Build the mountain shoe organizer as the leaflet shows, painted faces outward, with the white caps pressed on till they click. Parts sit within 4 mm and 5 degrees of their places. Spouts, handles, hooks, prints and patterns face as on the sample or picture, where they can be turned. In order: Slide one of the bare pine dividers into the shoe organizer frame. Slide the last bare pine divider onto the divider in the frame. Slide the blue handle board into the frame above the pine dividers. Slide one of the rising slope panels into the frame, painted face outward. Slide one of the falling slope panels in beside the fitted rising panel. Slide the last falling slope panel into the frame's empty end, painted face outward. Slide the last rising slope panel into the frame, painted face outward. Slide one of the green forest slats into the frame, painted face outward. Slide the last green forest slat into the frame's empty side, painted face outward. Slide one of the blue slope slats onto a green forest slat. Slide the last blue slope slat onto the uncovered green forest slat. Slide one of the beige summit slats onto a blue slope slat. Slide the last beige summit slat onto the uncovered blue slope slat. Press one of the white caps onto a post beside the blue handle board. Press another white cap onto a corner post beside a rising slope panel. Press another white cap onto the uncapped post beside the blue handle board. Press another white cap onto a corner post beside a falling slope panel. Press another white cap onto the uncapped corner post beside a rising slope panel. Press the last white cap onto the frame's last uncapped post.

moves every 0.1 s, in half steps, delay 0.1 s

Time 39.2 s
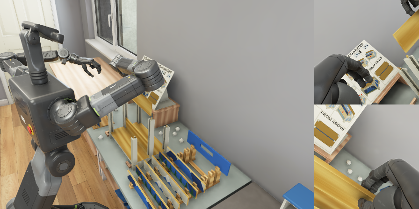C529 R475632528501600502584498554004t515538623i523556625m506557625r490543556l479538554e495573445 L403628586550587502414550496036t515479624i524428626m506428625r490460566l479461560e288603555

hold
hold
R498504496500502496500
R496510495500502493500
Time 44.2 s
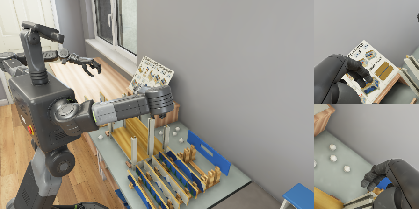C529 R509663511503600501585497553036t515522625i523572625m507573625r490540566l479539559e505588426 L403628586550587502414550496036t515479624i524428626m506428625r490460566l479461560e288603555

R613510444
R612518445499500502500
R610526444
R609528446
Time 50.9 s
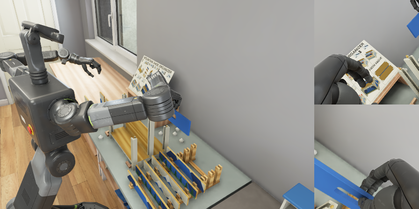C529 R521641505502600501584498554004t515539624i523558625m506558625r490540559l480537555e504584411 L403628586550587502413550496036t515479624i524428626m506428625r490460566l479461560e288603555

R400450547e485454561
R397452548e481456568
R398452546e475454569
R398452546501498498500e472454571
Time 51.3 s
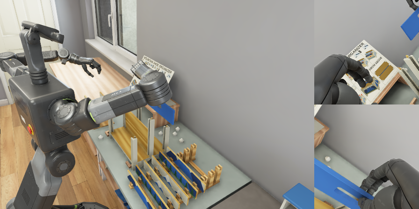C529 R501632514503600501584497554004t515540624i523558625m506558625r490540559l480537555e501575422 L403628586550587502413550496036t515479624i524428626m506428625r490460566l479461560e288603555

R400456547e468458574
R403474545e465466575
R414494539e467478571
R438510526e476490556
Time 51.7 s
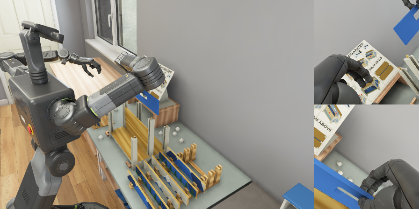C529 R482626524504600501584496554004t515540624i523558625m506558625r490540559l480537555e495567436 L403629586550587502413550496036t515479624i524428626m506428625r490460566l479461560e288603555

R465514516
R485512505
hold
hold
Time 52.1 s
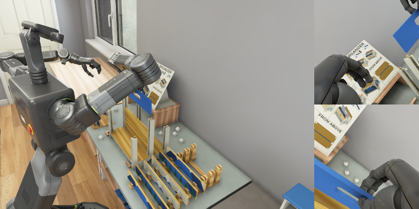C529 R475628527504600501584496554004t515540624i523558625m506558625r490540559l480537555e492566444 L403628586550587502413550496036t515479624i524428626m506428625r490460566l479461560e288603555

hold
R501498498
hold
hold
R503500495
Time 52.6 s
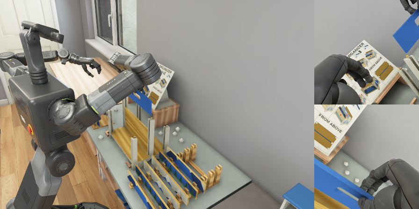C529 R475628527504600501584496554004t515540624i523558625m506558625r490540559l480537555e492566445 L403628586550587502414550496036t515479624i524428626m506428625r490460566l479461560e288603555

hold
R502498497
hold
hold
R501498498
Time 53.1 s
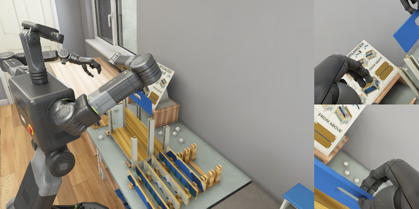C529 R475628527504600501584496554004t515540624i523558625m506558625r490540559l480537555e492566444 L403628586550587502414550496036t515479624i524428626m506428625r490460566l479461560e288603555

R499502497502500501500
R498510496503498502500
R498516496503498502500
R500518496
R502516497502500501500
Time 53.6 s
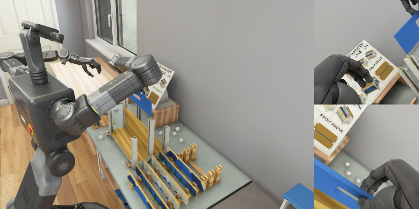C529 R475630527503600503583496555004t515540624i523558625m506558625r490540559l480537555e492567444 L403628586550587502414550496036t515479624i524428626m506428625r490460566l479461560e288603555

R501518498
R501522498
R499528497
R499524497
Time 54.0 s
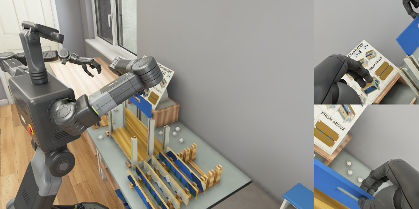C529 R475634527503600504583496555004t515540624i523558625m506558625r490540559l480537555e493569445 L403628586550587502413550496036t515479624i524428626m506428625r490460566l479461560e288603555

R499514497
hold
hold
hold
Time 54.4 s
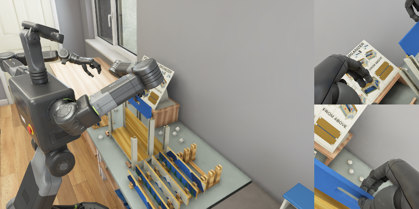C529 R475638527503600504583496555004t515540624i523558625m506558625r490540559l480537555e494571446 L403628586550587502413550496036t515479624i524428626m506428625r490460566l479461560e288603555

hold
hold
R500496496
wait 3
R501508498
R501522498
R501544498e503516514
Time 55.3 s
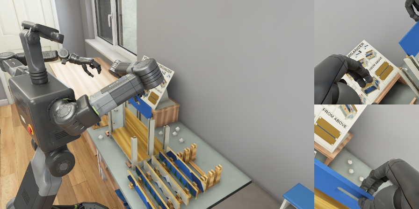C529 R475638527503600504583496555004t515540624i523558625m506558625r490540559l480537555e494571446 L403628586550587502414550496036t515479624i524428626m506428625r490460566l479461560e288603555

R502558497e504522516
R502562497e505526519
R499554497e506528517
R499538497e503520514
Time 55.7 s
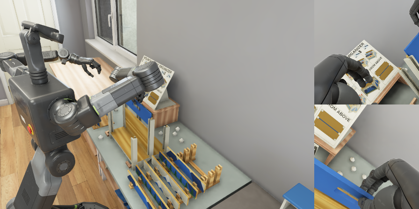C529 R475648527503600504583496555004t515540624i523558625m506558625r490540559l480537555e495575448 L403628586550587502413550496036t515479624i524428626m506428625r490460566l479461560e288603555

R500524496e502514508
R500510496e500506504
hold
R501498498
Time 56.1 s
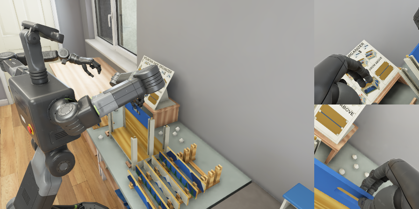C529 R475654527503600504583496555004t515540624i523558625m506558625r490540559l480537555e496579450 L403628586550587502413550496036t515479624i524428626m506428625r490460566l479461560e288603555

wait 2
R499500497t501511496i499494498m500494498l500500501
Rt501500500i500499500m500499500l500500501
Rt500499500i500501500m500501500l501500500
Rt500499500i500502500m500502500l501500500
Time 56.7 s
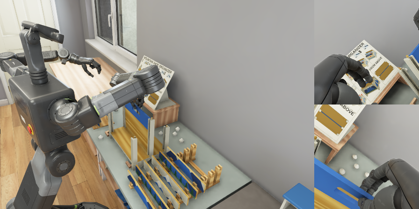C529 R475654527503600504583496555005t515539624i523559626m506558625r490540559l480537555e496579450 L403628586550587502413550496036t515479624i524428626m506428625r490460566l479461560e288603555

Rt500499500i500502500m500502500
R501496498t500498500i500503500m500503500
R501488498t500490500i500508500m500508500r500500502l500501501
R501476498t500485500i500512500m500513500r500500504
R502458497i501509500m500509500r500500504l499501503
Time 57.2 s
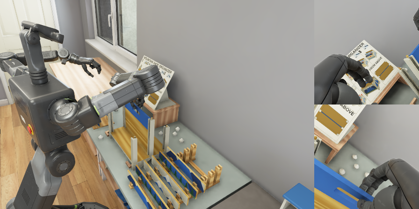C529 R475654527503600504583496555014t515534624i523563626m506563625r490540560l480537555e496578450 L403628586550587502414550496036t515479624i524428626m506428625r490460566l479461560e288603555

R502446497r500500504
R502448497l500501502
R499462497r500500502e492478493
R499480497l500501501
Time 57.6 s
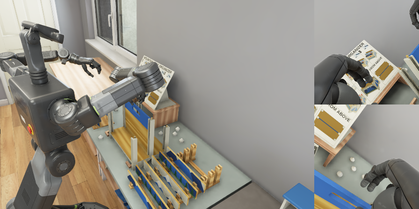C529 R475645527503600504583496555035t515522624i524572626m506572625r490540565l479538558e495575447 L403628586550587502414550496036t515479624i524428626m506428625r490460566l479461560e288603555

hold
hold
hold
hold
B500502495
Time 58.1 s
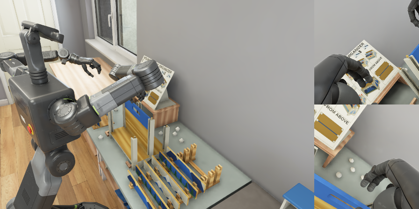C529 R475643527503600504583496555036t515522624i524572626m506572625r490540566l479539559e494573447 L403628586550587502413550496036t515479624i524428626m506428625r490460566l479461560e288603555

B501507481
B503513462
B505518448
B505520442
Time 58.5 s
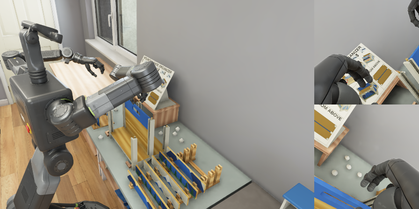C529 R478643522503600504587496549036t515522624i524572626m506572625r490540566l479539559e492573444 L410628587550587499413550502036t515479624i524428626m506428625r490460566l479461560e292602562

B504519446
B503514460
B502507479
hold
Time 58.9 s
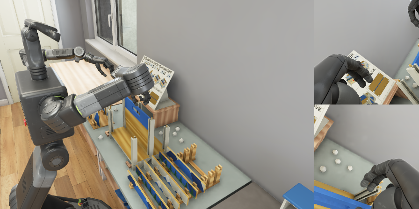C529 R482643517503600503593496537036t515522624i524572626m506572625r490540566l479539559e485573434 L424629590549587491415550514036t515479624i524428626m506428625r490460566l479461560e305603581

hold
hold
hold
hold
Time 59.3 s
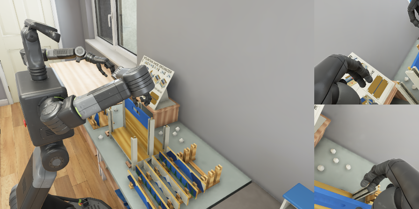C529 R483643515503600503593496536036t515522624i524572626m506572625r490540566l479539559e485573433 L425628588549587492415550514036t515479624i524428626m506428625r490460566l479461560e306603583

hold
hold
hold
hold
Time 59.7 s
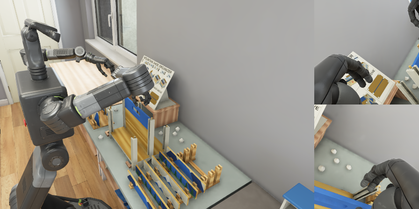C529 R482643516503600503593496536036t515522624i524572626m506572625r490540566l479539559e485573434 L425628589549587491415550514036t515479624i524428626m506428625r490460566l479461560e306602582

hold
R507498488500498500500 L498506499501496503500
R515496474500494500500 L497518501501492505500
R533494448500490500500 L497538501502484513500
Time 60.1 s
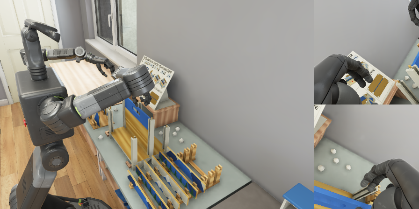C529 R483643515503600503593496537036t515522624i524572626m506572625r490540566l479539559e485573433 L425629589548587492414549513036t515479624i524428626m506428625r490460566l479461560e306602582

R546490423500486500500 L497554501501476517500
R555490403499482502500e505518370 L496570500501470522500
R556488389499478502500e492522353 L495576501500466523500
R552488385499476502500e479528348 L494580506499466525500
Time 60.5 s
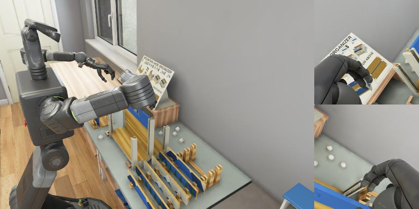C529 R492641500502600503589497546036t515522624i524572626m506572625r490540566l479539559e487576415 L423641590538592500408538499036t515479624i524428626m506428625r490460566l479461560e306601582

R543488384500476500500 L492580509499464525500
R536488384500476500500 L493580512496464526500
R531488381497476501500 L494580510495464525500
R523488379497476501500 L496580511495464525500
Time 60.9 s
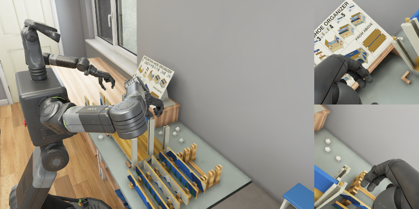C529 R500639478502600503580497560036t515522624i524572626m506572625r490540566l479539559e482583385 L421657592522597505405522476036t515479624i524428626m506428625r490460566l479461560e309605585

R518488376497476501500 L494582510493464524500
R508488377497476501500 L494576510492466521500
R501488377497476501500 L495568509492470518500
R491488378497476501500 L496550507494478515500
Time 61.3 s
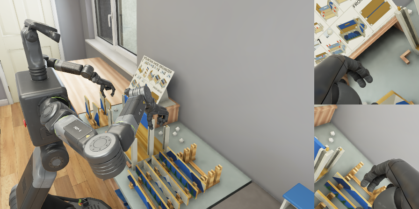C529 R503637454501600502569498572036t515522624i524572626m506572625r490540566l479539559e468598362 L420673594506600503411507454036t515479624i524428626m506428625r490460566l479461560e316613589

R485488377497476501500 L497534505496486511500
R476490379497476501500e417592455 L498516503
R471490380497478501500e424590471
R468490393497478501500
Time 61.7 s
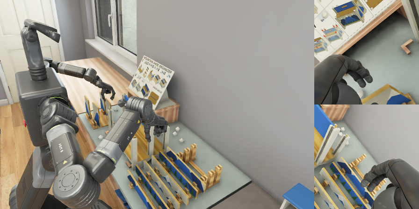C529 R499635430500600502557498582036t515522624i524572626m506572625r490540566l479539559e451615349 L419679595500600500415500447036t515479624i524428626m506428625r490460566l479461560e321618590

R468490402497480501500
R475494429497486501500
R484496453497492501500
R493496480
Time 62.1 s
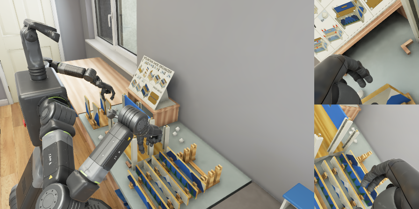C529 R493634413501600502548498588036t515522624i524572626m506572625r490540566l479539559e439629346 L419679595500600500415500447036t515479624i524428626m506428625r490460566l479461560e321618590

R500498493
hold
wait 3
R501498503
R501500505
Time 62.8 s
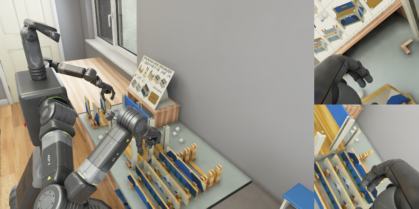C529 R493634411500600501547499588036t515522624i524572626m506572625r490540566l479539559e437630346 L419679595500600500415500447036t515479624i524428626m506428625r490460566l479461560e321618590

R503500507 L502498504
hold
hold
hold
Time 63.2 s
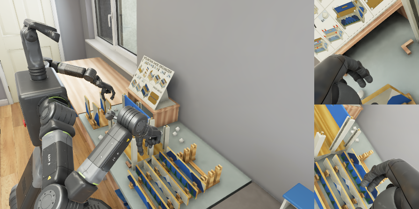C529 R493634412500600501547499588036t515522624i524572626m506572625r490540566l479539559e438629346 L419679595500600500415500447036t515479624i524428626m506428625r490460566l479461560e321618590

L500510500t500496500i500504500m500502500
L499520502t500494500i500506500m500504500
L499530502i500506500m500505500
L499534502t500495500i500506500m501505500
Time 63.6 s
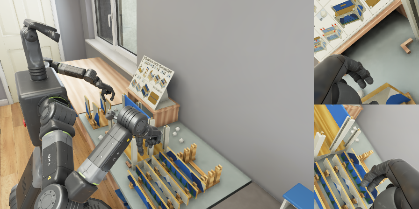C529 R493634412500600501547499588036t515522624i524572626m506572625r490540566l479539559e438629346 L419681595500600500415500447028t515475624i524432626m506431625r490460566l479461560e321618590

L499534502t500496500i500506500m501505500
L501532503t499496500i500506500m500505500
L502524501t499496500i500506500m500505500
L502518501t500496500i500505500m500505500
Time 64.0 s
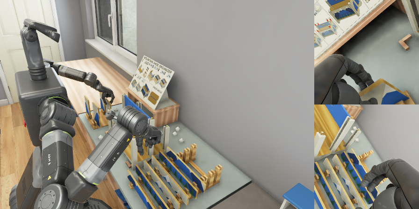C529 R493634412500600501547499588036t515522624i524572626m506572625r490540566l479539559e438629346 L419688595500600500415500447016t515470624i524440626m506437625r490460566l479461560e321620590

L501508503t500495500m500505500
Lt500495500m500504500
Lt500499500i500502500m500501500
Lt501488496i499508497m499505497r500500498l500500499
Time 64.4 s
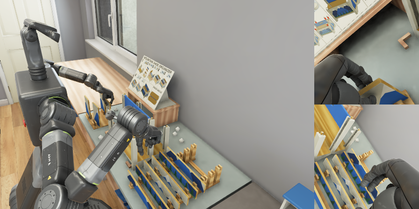C529 R493634412500600501547499588036t515522624i524572626m506572625r490540566l479539559e438629346 L419689595500600500415500447007t515465625i524443626m506443625r490460566l479461560e322621590

Lt502478491i497514495m499510495r500500497l501500497
Lt503477490
Lt502479492r500500497l501499497
Lt502481492r500500497l501500497
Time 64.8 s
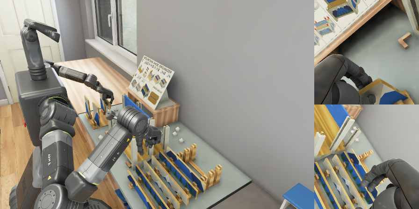C529 R493634412500600501547499588036t515522624i524572626m506572625r490540566l479539559e438629346 L419689595500600500415500447003t515463624i523445626m506444624r490460563l479461557e322621590

Lt502483494m500507497
Lt502485494i499510496m500506497r500500497l500500498
Lt502487496i499509497m500505498l500500498
Ll501501500
Lt501486495
hold
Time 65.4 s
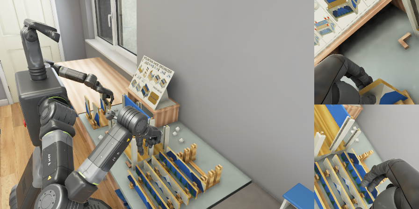C529 R493634412500600501547499588036t515522624i524572626m506572625r490540566l479539559e438629346 L419689595500600500415500447004t515464624i524445626m507444624r491460559l480462554e322621590

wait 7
L502488501
L502470501
L502440501
L504416498500504500500
L515402490500516500500
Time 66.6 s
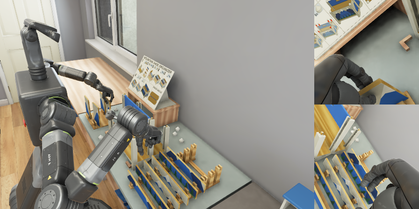C529 R493634412500600501547499588036t515522624i524572626m506572625r490540566l479539559e438629346 L419684595500600500415500447004t515464624i524445626m507444625r491460559l480462554e321619590

L529402482500528500500
L538408479500538500500
L542414476498542499500
L542420476498542499500
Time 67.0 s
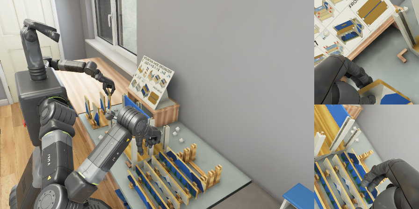C529 R493634412500600501547499588036t515522624i524572626m506572625r490540566l479539559e438629346 L423666592500600501408500461004t515464624i524446626m507444625r491460559l480462554e322616591

L541418473500542500500e549504515
L541418473500542500500
L541418473500542500500
L540420475499542502500
